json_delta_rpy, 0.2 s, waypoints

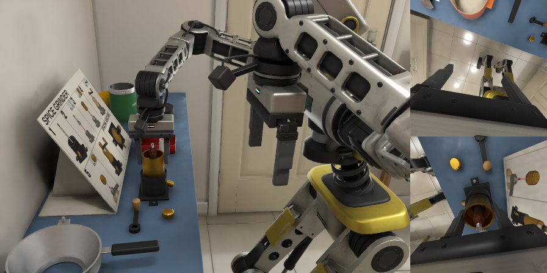R 446 -124 107, 0 0 -100, 100 -9 0, 58. L 282 272 320, 0 0 -100, 0 -100 0, 110. Base. Camera 466 743 589, -16 -89 -43, -99 17 2

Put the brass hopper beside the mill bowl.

{"right": {"position": {"x": 0.0, "y": 0.0, "z": 13.0}, "rotation": {"roll": 0.0, "pitch": -0.1, "yaw": 0.0}, "grip": 0.44}}
